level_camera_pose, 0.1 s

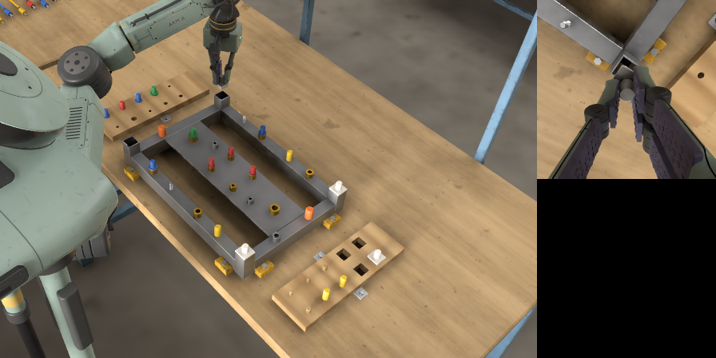R -52 1010 1289, 0 100 0, -98 0 22, 12. Base. Camera 1146, 5 73 68, 100 -6 0
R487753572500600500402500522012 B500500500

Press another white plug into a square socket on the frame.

R487753572500600500402500522000
